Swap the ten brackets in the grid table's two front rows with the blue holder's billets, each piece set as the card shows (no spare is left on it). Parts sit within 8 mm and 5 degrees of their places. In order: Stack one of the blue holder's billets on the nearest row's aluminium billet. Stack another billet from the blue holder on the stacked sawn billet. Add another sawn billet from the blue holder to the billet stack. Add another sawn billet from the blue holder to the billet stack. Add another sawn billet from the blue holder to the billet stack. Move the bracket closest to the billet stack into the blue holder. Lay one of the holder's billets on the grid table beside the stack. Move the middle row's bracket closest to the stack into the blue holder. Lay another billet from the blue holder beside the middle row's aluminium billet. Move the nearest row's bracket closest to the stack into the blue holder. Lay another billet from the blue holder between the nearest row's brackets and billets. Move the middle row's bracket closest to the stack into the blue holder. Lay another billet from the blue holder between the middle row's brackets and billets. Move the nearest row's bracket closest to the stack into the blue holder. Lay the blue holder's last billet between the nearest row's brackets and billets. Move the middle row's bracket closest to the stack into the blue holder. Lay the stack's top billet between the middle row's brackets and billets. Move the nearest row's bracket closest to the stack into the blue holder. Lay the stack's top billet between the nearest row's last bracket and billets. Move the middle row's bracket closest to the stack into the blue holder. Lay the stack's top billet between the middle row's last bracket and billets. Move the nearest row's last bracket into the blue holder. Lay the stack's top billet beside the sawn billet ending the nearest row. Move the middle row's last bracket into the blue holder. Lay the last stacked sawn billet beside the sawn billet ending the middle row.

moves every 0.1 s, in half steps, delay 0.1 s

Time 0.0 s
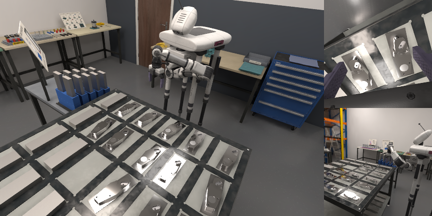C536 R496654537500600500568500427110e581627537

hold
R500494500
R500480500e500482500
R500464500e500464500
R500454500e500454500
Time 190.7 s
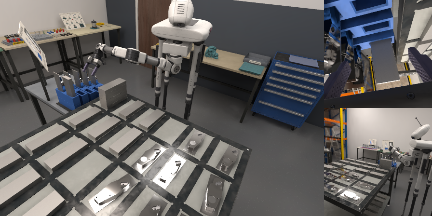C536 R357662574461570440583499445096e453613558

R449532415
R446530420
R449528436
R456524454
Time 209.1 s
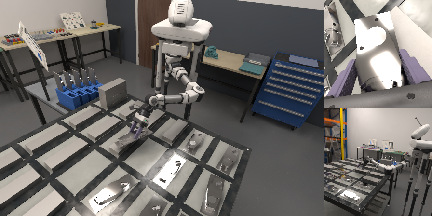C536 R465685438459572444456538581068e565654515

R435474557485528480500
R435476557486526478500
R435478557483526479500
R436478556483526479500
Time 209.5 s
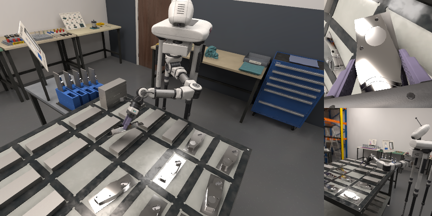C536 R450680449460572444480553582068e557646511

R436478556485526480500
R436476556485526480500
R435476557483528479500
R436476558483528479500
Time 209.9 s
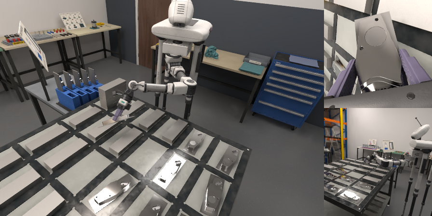C536 R436676461460572444506563577068e546638508

R438478557485526480500
R436478556485526480500
R436478556483526479500
R435478557483526479500
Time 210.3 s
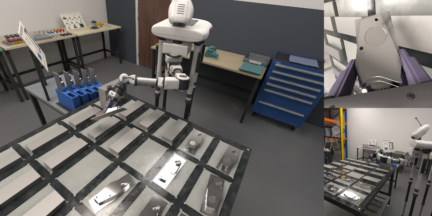C536 R421672473461572443531569566068e532630507

R436478558483526479500e432476505
R438478557485528480500e431474509
R437478554485528480500e431470513
R436478556483526479500
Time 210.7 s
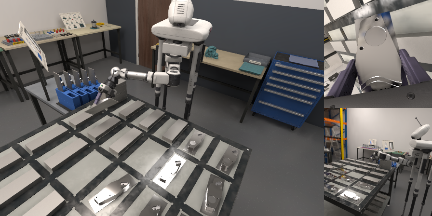C536 R407668485461572443554568549068e517624509

R436480558482526480500
R436480558482528480500
R436480556485526480500
R436478556485526480500
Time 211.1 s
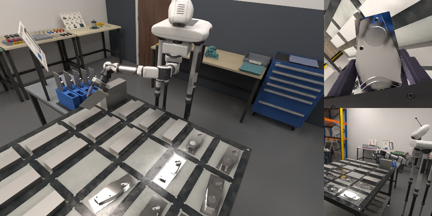C536 R393664497461572442573562528068e501618514

R438482557483526479500
R438482557483526479500
R436482558485528480500
R436482556485528480500
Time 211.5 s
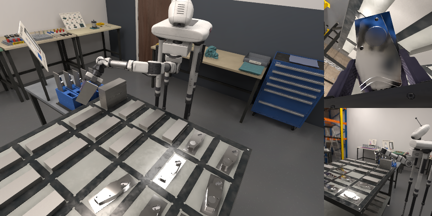C536 R378661509462572442586551506068e486615522

R436484556482526480500
R436486558482526480500
R435488560485526480500
R435490557485526480500
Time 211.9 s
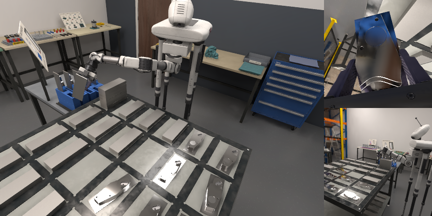C536 R364659521462571441592535483068e471614534

R435492557483528479500
R435496557482528480500
R435500557483526482500
R437504554483526482500
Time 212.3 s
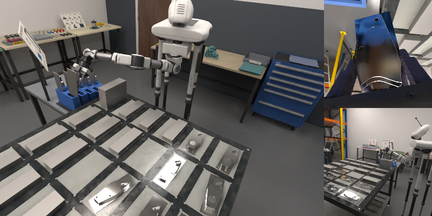C536 R349658533461571441591517461068e457617548

R445506550487522484500
R455508542489518488500
R469504528491512492500
R483502515493508496500
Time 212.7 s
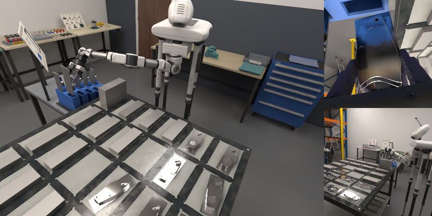C536 R338660543461570441585502447068e448622562

R491498506497504498500
hold
R502494501
hold
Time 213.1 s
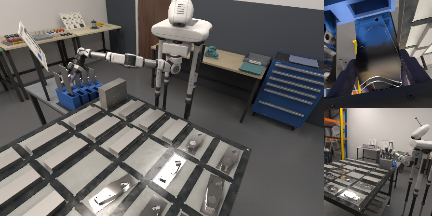C536 R336660544461570441583500444068e447622564

R503496499
R502508501
R500520500
R500524500
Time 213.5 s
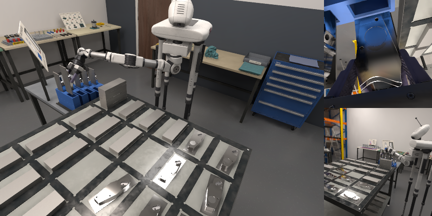C536 R336662544461570441583500445068e447623563

R499524497499500502500
R498522496
R497520493
R498526496
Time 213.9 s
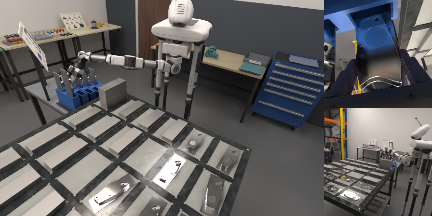C536 R335668543460570441583500445068e447626562

R502538501
R502546504
R504544505
R504536505
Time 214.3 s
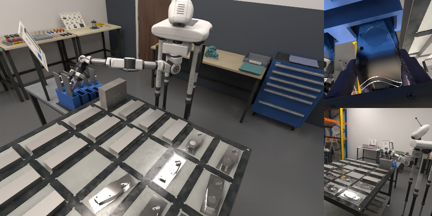C536 R335677543460570440583500445068e447630561

R502524504
R501510503
hold
hold
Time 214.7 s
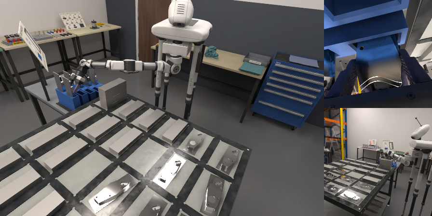C536 R335682543460570440583500445068e447632561

R502500501500500500514
hold
hold
hold
hold
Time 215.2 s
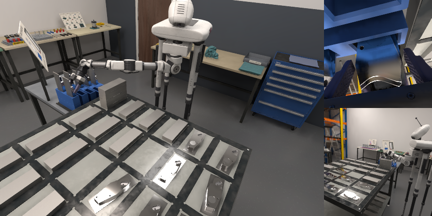C536 R336682544460570440583500445082e447632561

hold
R501498503
R504490508
R512478518
R521464529
R530460530505500496500
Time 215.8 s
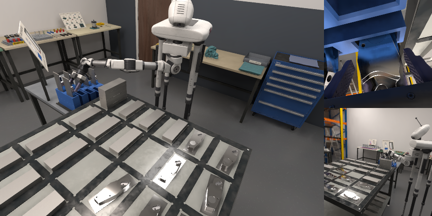C536 R338677547460570440583500445082e448628560

R539466524511500491500
R548472515519500486514
R555474511526500483500
R562476508529500479500e528486459
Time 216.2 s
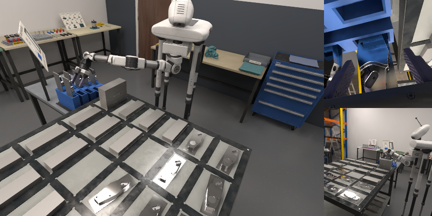C536 R348671552466580450583500444082e453622553

R563478504530500477500
R562482501532498478500
R560482500532498478500
R560482500532500478500
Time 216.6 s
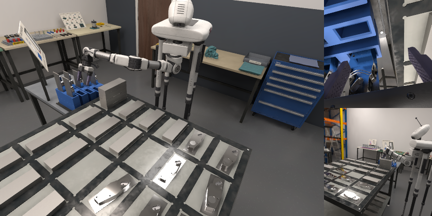C536 R361667553480593470583500444096e459620545

R560482500532500478500
R560482500532500478500
R560482500532500478500
R560484500532500478500
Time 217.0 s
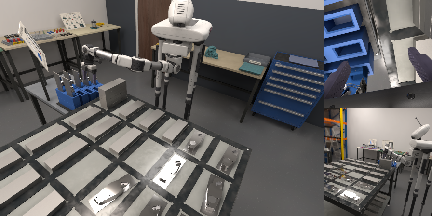C536 R374663553495600493583500444096e464620538

R560484497532500478500
R560484497530500477500
R562484498530500477500e519504479
R560484500532500478500e525498478
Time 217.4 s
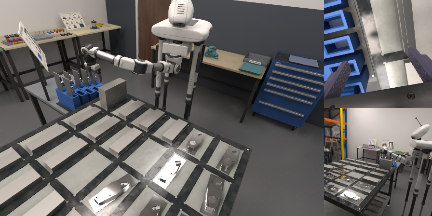C536 R387659553510598515583500444096e469621533

R562484498532498478500e525498478
R562484498532498478500e525498478
R562484498532500478500e528490480
R560484497532500478500e528494480
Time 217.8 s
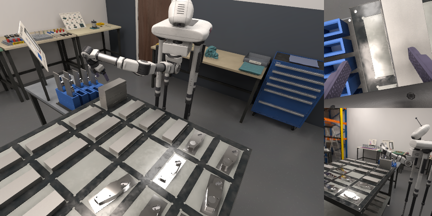C536 R401656554524589538583501444096e475620528

R560484497529500479500e526502479
R554486495528500480500e527498482
R546488497524500482500e522500486
R533490498518500488500
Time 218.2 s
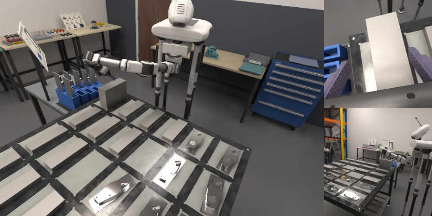C536 R412653553535576555583501445096e480620524

R523494498511500491500
R512496501506500494500
R504498501
hold
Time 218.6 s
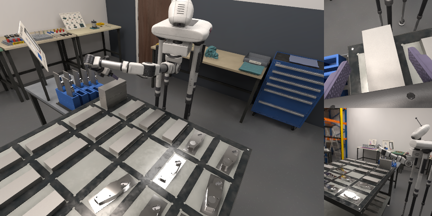C536 R415652553539571559583500445096e482621523

hold
R500520500
R501540498
R501560498
R500568500
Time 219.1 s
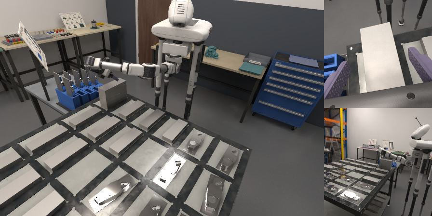C536 R415657553539571559583500445096e482625521

R500562500e504522493
R500546500e501516496
R500524500
hold
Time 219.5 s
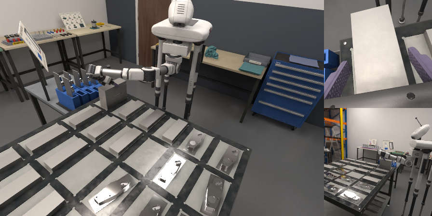C536 R416669553539571559583500445096e483630520

hold
R500500500500500500460
R500500500500500500460
R500500500500500500460
R500498500500500500460
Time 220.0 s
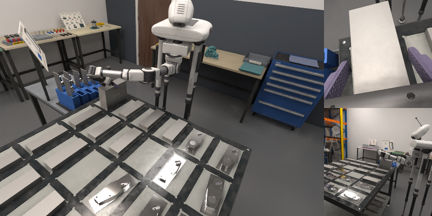C536 R415670553539571559583500445086e483630520

R500498500500500500460
R500500500500500500490
R500496500500500500490
R500484500500500500490
R500466500
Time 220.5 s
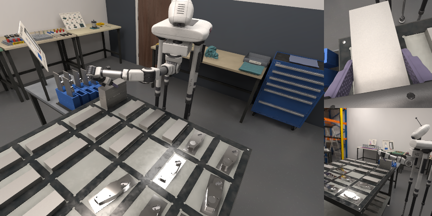C536 R415670553539571559583500445075e483629520

R500446500
R500436500
R500456500
hold
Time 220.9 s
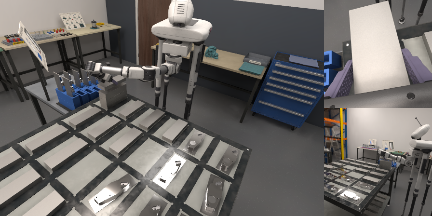C536 R415660553538572558583500445075e482625521

R500494500
hold
R500492500
hold
R501494498502498501500
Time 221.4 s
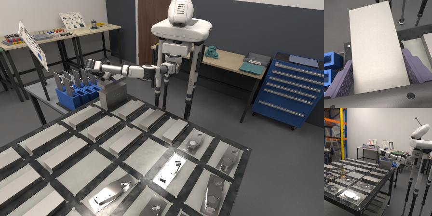C536 R415660553538571558583500445075e482625521

R504494493502496501500
R507492486501490503500
R510490478498482506500e541484482
R516490470496474509500
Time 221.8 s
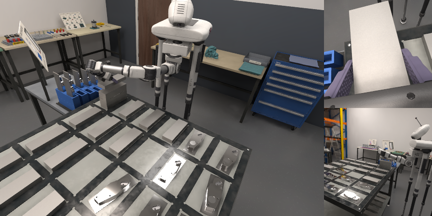C536 R416660551533572560586502450075e488624519

R521490461495468511500
R522490457495466511500
R523490455493466510500
R523488455493464510500
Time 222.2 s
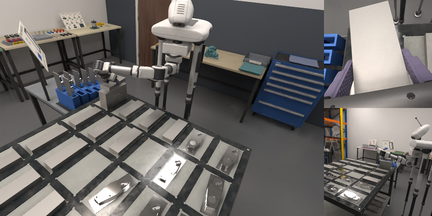C536 R421659543512577562596508472075e505621512

R524488454492464512500
R524490454491464510500e582478493
R524492454492464509500e579476498
R525492452493464507500
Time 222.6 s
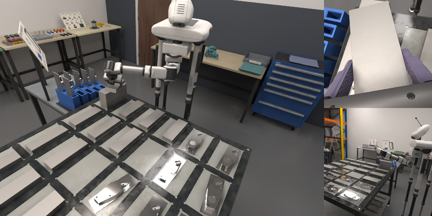C536 R426659533489582556599514498075e523617510

R525492452490466508500
R525494452490466508500
R526494450491464506500
R526496447491464506500
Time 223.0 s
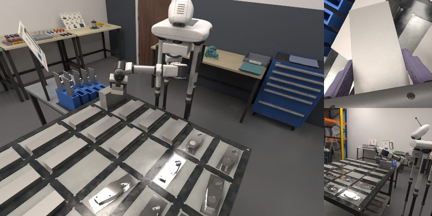C536 R431659522471584545595520523075e538613512

R527498449489464505500e562504508
R527502449491464503500
R527502449491464503500
R529502447491462503500e550502512
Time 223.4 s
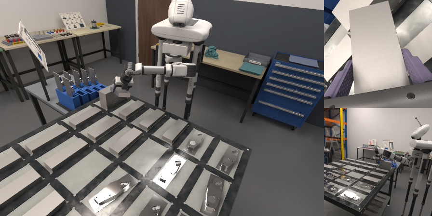C536 R437661511458586528584526547075e550612514

R530502448491462503500e548510511
R531504446493464503500e542494516
R531506446493464500500e536496515
R533506447493462500500e534506511
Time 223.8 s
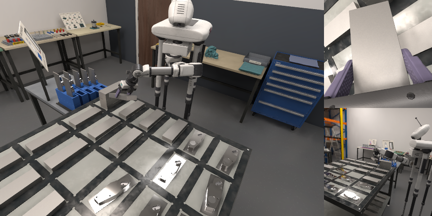C536 R443663499452587509568531567075e559613517

R534508446494462501500e531504511
R536508443496462499500e528508509
R535508444497462501500
R535510444497462501500
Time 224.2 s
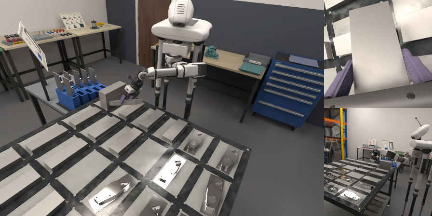C536 R451667487452587491545533583075e565614519

R538510444498464499500e515492510
R540510440500464500500e518516502
R540512440501462503500e517522500
R540514440502462504500e512508503
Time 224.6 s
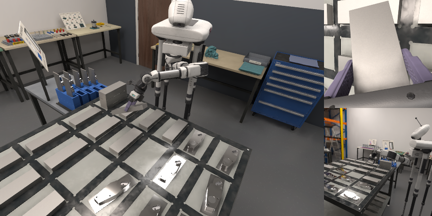C536 R459671474457587478520534592075e568616520

R542514441505462503500
R540514440506462506500
R540514440506462506500
R543516440506464509500
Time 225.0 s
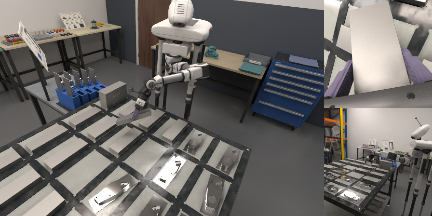C536 R468676460462587469491530595075e570617520

R541516439505464511500
R541518439507464512500
R540516440505466513500
R540518440506466516500
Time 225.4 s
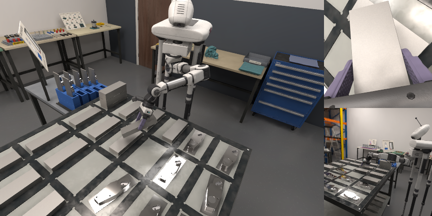C536 R477681447464586463463524590075e571621520

R541520439504466519500
R540522438501468520500
R541522439501468520500
R539522439500468522500
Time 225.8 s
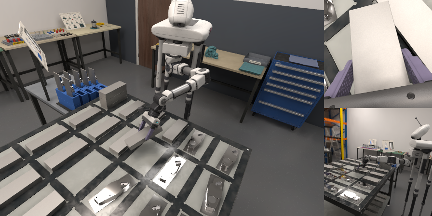C536 R486688433463582456439515578075e573629519

R537524441497468522500
R534522446497472519500
R530516452496476517500
R522510464495482514500
